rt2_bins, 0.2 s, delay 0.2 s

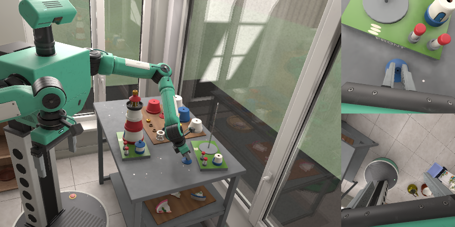R 413 -359 427, 0 0 -100, 0 -100 0, 110. L 639 325 32, 37 33 -87, 66 -75 0, 14. Base. Camera 874 -804 945, -27 83 -50, 93 36 11

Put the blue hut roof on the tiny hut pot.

0 128 128 128 128 128 128 0 129 128 146 128 128 128 236 128 128 128
